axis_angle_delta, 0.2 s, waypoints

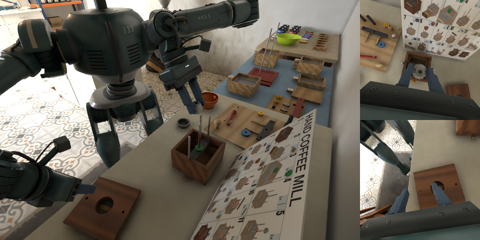R 451 -191 93, -36 34 -87, 69 73 0, 59. L 445 150 237, 43 25 -87, 50 -87 0, 36. Base. Camera 804 -62 512, -72 32 -62, 42 91 -2

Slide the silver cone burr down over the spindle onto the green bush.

right position: 0.0 0.0 0.0
left position: 0.4 0.2 -0.1; gripper: 0.1
base: 0.0 0.0 0.0
